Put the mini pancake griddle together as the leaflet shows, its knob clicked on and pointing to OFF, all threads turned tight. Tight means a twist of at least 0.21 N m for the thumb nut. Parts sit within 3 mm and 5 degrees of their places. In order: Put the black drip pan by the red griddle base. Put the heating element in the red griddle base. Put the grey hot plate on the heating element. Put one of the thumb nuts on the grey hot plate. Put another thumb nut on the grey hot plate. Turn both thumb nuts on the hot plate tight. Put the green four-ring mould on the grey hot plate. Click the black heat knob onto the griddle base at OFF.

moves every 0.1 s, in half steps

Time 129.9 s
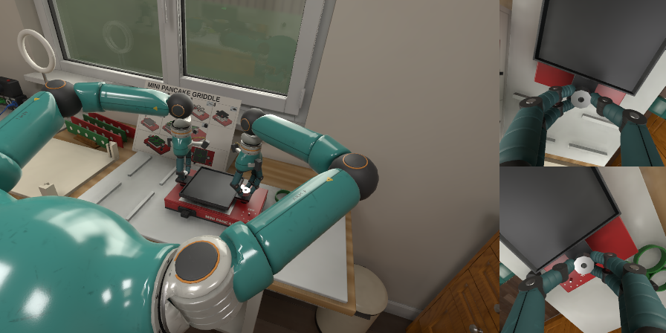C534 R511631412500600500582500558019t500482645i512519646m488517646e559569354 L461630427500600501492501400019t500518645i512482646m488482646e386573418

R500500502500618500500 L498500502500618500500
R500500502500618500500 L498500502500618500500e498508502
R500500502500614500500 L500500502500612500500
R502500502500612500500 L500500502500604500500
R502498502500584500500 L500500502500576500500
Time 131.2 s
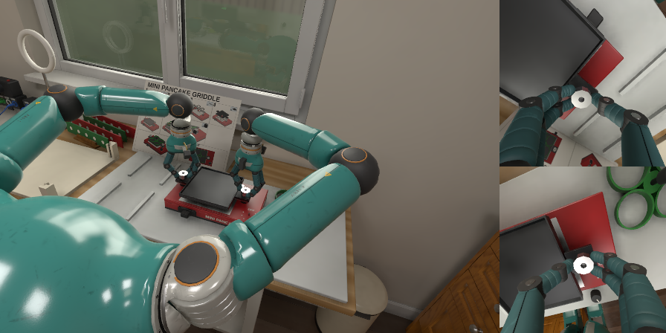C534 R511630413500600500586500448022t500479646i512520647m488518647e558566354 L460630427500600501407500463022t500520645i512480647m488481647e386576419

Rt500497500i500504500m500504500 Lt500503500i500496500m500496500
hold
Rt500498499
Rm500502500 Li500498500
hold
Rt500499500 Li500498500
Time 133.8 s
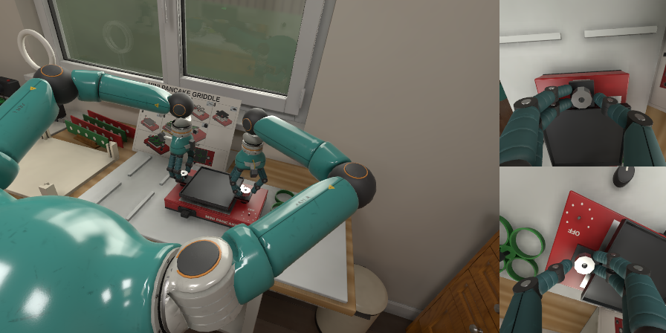C534 R512631413499600500402499482031t500476645i512523647m488523647e560575355 L461631428500600500538500592032t500525645i512476646m488477647e387562415

R498500502500382498500 L498498502500382500500t500499500
R498498502500382498500 L498498500500382500500e504472488
R498500502500382500500 L500500500500382500500
R498500502500384502500e500504502 L500500498500384500500
R500500500500394500500 L498500500500388500500
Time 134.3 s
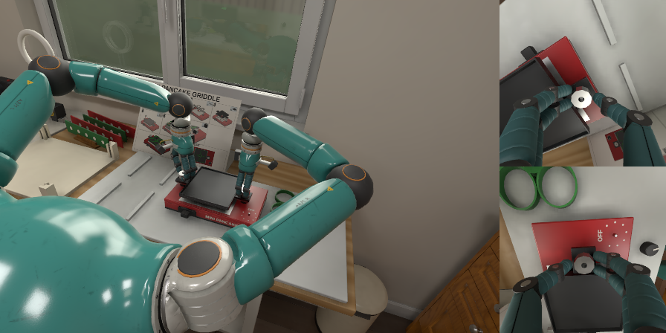C534 R512630413500600500483500402031t500476645i512523647m488523647e559577356 L460630428501600501426500568030t500524645i512476646m488477646e389556412

R500500500500412500500 L498500500500398500500
R498502500500440500500 L498500498498426500500
R500500500500472500500 L500498500500464500500
L500500500
hold
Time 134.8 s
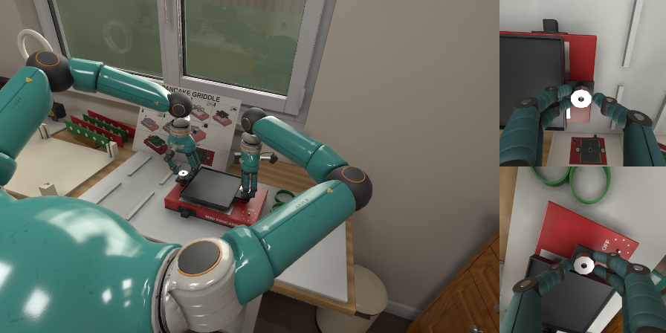C534 R511631413500600500519500402031t500476645i512523647m488523647e560578356 L460630427500600501404500529031t500524645i512476646m488477647e389553411

R500500500
Rt500504501i500495500m500494500 Lt500495500i500504500m500505500
hold
Rt500505500i500495500m500494500 Lt500495500m500505500
Rt500506500i500494500m500497500 Lt500495500i500504500m500505500
Rt500506498i500496499m500496499 Lt500496499i500502500m500503499
Rt500513495i500490496m500489496 Lt500488495i500508497m500509496
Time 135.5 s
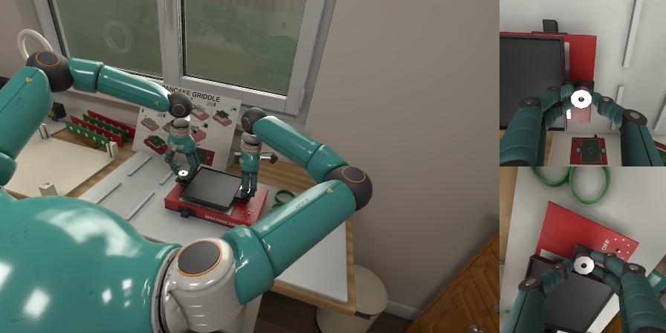C534 R511630413500600500519500402022t500480646i512519647m488519647e560578356 L460630427500600501404500529022t500519646i512479647m488481647e389553411

Rt500520490i500484493m500483493 Lt500481491i500514495m500515494
Rt500521490i500483493m500483493 Lt500480490i500516494m500516493
R500500500500518500500t500521490i500483493m500482493 L500498500500526500500t500480491m500517494
R502498500500548500500t500521491 L502498500500570500500
R502498500500578500500e501488496 L502498502500602500500m500516494
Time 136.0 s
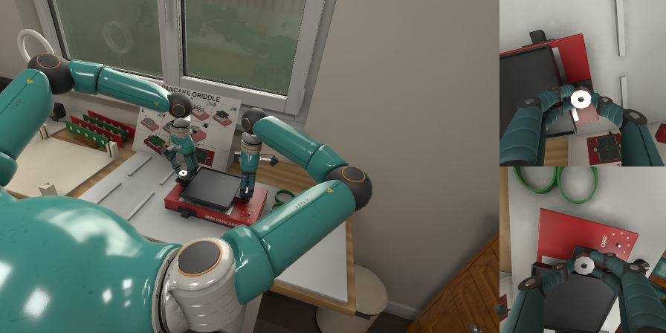C534 R512631413500600499495499400019t500482645i512518646m488518646e560578356 L460630428500600500420500560019t500518645i512481646m488482646e389555412

R502498500500600500500 L502498500500614500500
R502498500500612498500 L502498500500616500500
R502498498500616498500 L502498500500616500500
R502498498502618500500e501488496 L502498498500618500500e501516506
R502498498502618500500 L502498498500618500500
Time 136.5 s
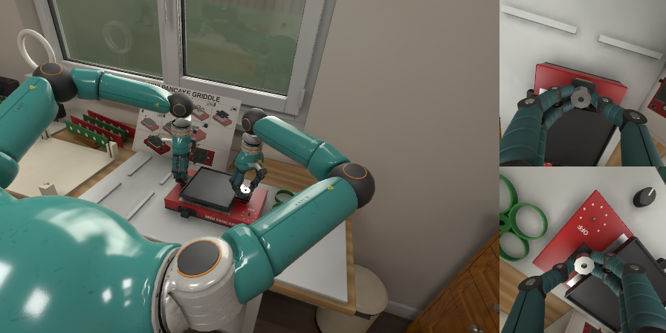C534 R512631413500600500410500457019t500482645i512519646m488518646e560575355 L461630428500600500518500598019t500518645i512481646m488482646e388561414

R500498498500618500500 L502498498500618500500
R500498498500618500500e498490498 L500498498500618500500
R500498498500616500500 L500498498500616500500
R500498498500618500500 L500498498500618500500e497512504
R500498498500618500500 L500498498500618498500
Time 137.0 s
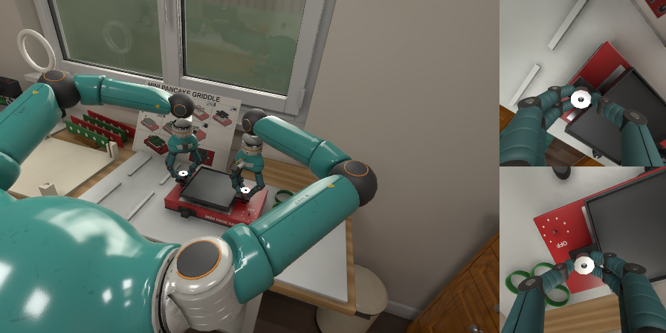C534 R512631412500600500421500562019t500482645i512519646m488517646e560573354 L461631427500600500596500527019t500518645i512481646m488482646e387566416

R500498500500618498500e496488501 L500498498500618498500
R500498500500618500500 L498498498500616500500
R500498500500618500500e496486499 L498500498500616500500
R500498500500618500500 L498498498500618500500
R498498500500618500500 L498498500500618500500e495506503
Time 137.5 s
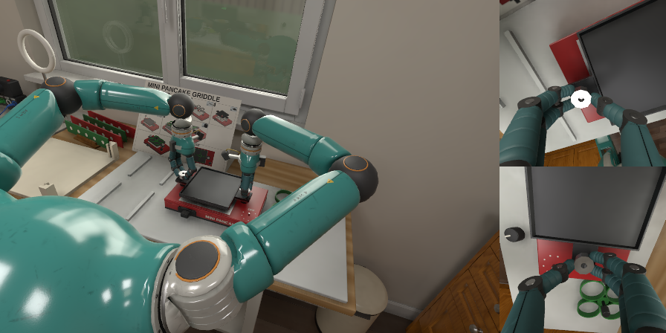C534 R511631412500600500521500598019t500481645i512518646m488517646e559571354 L461631427500600500567500426019t500518645i512481646m488483646e387570417

R500498500500618500500 L498498500500618500500
R500498502500618500500e496486499 L498498500500618498500
R500498502500608500500 L498498500500616498500
R500498502500592500500 L500500500500614500500
R500500498498564500500i500487495 L502498500500588500500
